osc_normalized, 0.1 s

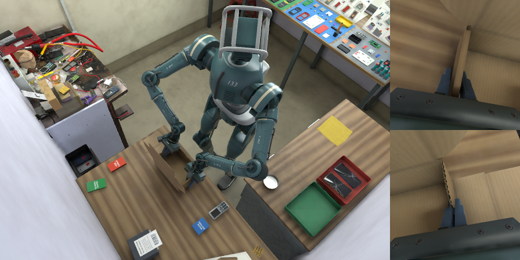R 467 -63 27, 55 -1 -84, -2 -100 0, 2. L 469 161 25, 48 1 -88, -2 -100 -2, 19. Base. Camera 827 578 1503, -35 -38 -86, -75 66 2

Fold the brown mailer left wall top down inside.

[0.000, 0.000, 0.000, 0.000, 0.000, 0.000, 1.00, 0.002, -0.003, 0.002, -0.010, 0.002, -0.001, 0.65, 0.000, 0.000, 0.000]
